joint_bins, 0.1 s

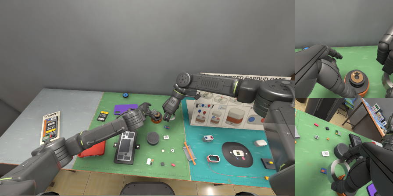R joints 80 35 -105 82 124 -72 -102, 456 -120 894, 0 0 -100, -73 68 0, 46, tips 12 8 104, 20 66 105, 5 67 105, -8 36 47, -18 35 43. L joints 33 26 -66 111 3 -66 102, 485 -28 887, 15 -57 -81, -96 -27 0, 61, tips 13 11 103, 13 -89 104, 5 -37 63, -9 -34 55, -18 -33 50. Torso joints 773. Base. Camera 131 0 1438, 64 0 -77, 0 -100 0

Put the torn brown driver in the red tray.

128 128 128 128 128 128 128 98 128 128 128 128 128 128 128 128 128 128 128 128 128 128 128 127 124 127 122 125 131 128 160 128 124 128 128 133 128 128 128 128 128 128 128 128 128 128 128 128 128 128
